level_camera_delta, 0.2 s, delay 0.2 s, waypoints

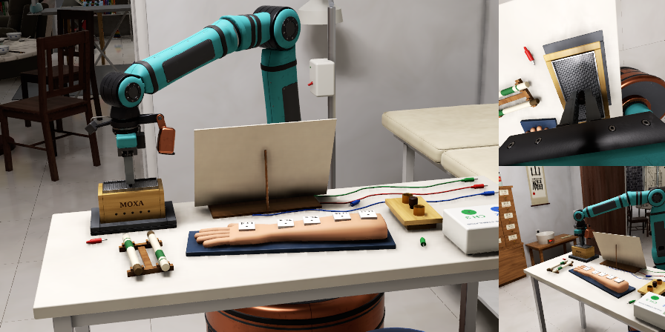R -318 580 1809, 0 100 0, -17 0 98, 13. Camera 698, -1 30 96, 100 3 0

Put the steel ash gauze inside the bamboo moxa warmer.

R500521500500500500487
